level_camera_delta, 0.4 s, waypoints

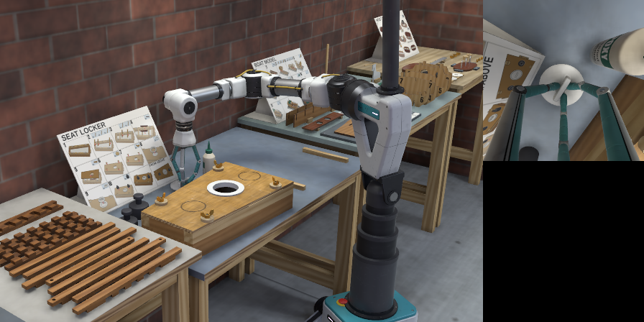R -196 943 2134, 0 100 0, 82 0 -58, 16, tips 0 -15 200, 11 7 200, -13 8 200. Base. Camera 971, 0 37 93, 100 -1 0

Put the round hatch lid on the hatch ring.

R500500500500500500484t500501500i496496499m500500500 B500500500
